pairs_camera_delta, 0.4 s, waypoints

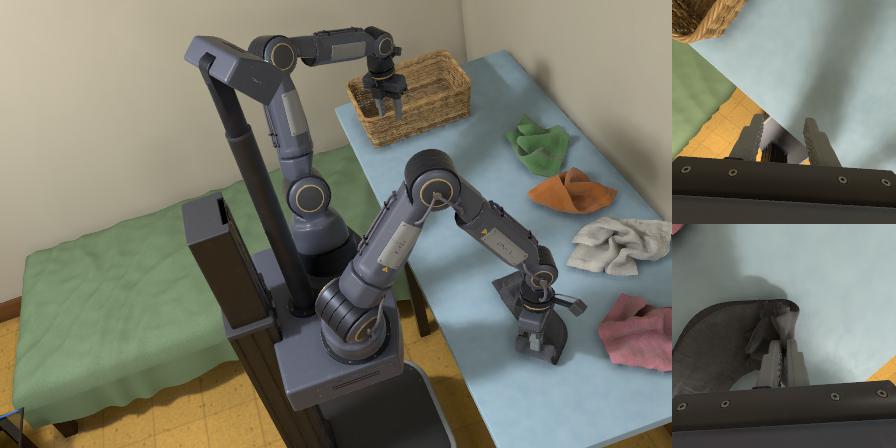R 442 262 1575, 15 79 60, -48 59 -65, 6. L 151 -305 1965, 22 70 68, 80 27 -54, 44. Base. Camera 2201, -22 -70 -68

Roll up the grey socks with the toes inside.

R: position x=+1 y=-22 z=+0 rotation rx=-12.5 ry=-5.3 rz=+2.2 grip=-1 | L: position x=+0 y=+0 z=+0 | base forward=+0 left=+0 turn_left=+0.0
